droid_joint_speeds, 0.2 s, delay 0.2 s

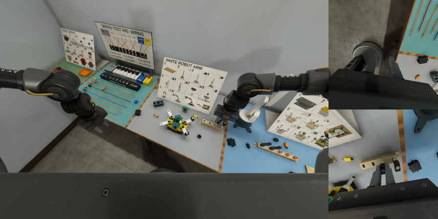R joints 94 46 -122 113 -62 -8 -1, 448 -332 887, 0 0 -100, -43 -90 0, 12. L joints 106 49 -127 133 -64 -8 -130, 378 325 945, -1 0 -100, 88 -47 0, 32. Torso joints 792. Base. Head 0 55. Camera 122 0 1478, 57 0 -82, 0 -100 0

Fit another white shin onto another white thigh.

[0.38, 0.04, 0.15, 0.26, -0.32, 0.30, 0.22, 1.00, 0.00, 0.00, 0.00, 0.00, 0.00, 0.00, -0.01, 0.71, 0.000, 0.000, 0.000, 0.00, 0.00, 0.00]
